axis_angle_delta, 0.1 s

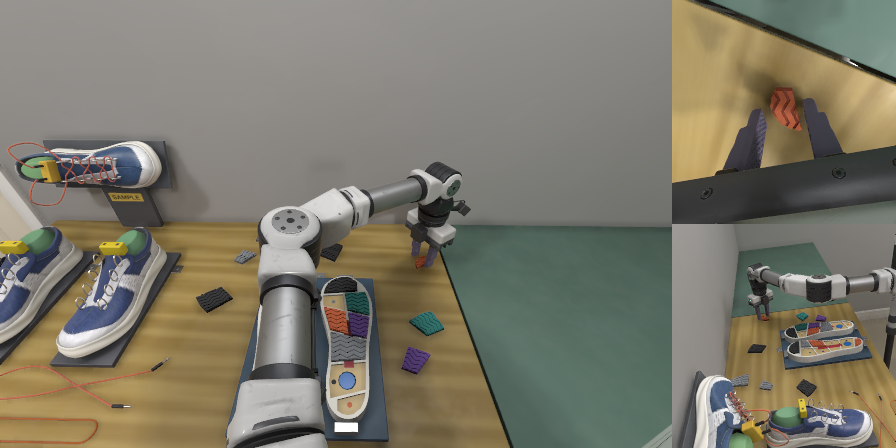R 665 -461 822, 0 0 -100, -99 -15 0, 37. Base. Camera 249 -35 1367, 72 -32 -62, -40 -91 0

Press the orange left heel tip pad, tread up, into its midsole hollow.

position: 0.0 0.0 -0.4
base: 0.0 0.0 0.0
